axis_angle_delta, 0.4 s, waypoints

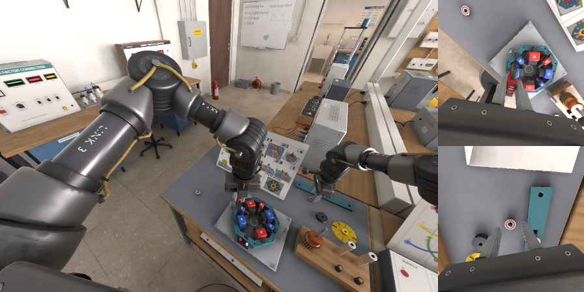R 608 -366 42, 0 0 -100, 99 -13 0, 42. L 431 -1 195, 0 0 -100, 17 -98 0, 18. Base. Camera 134 16 691, 75 15 -65, 19 -98 0

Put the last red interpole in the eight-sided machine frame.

right position: 0.0 0.0 0.0
left position: -4.9 -4.8 -4.0; rotation: 0.00 0.00 -1.00 26.6; gripper: 0.0
base: 0.0 0.0 0.0
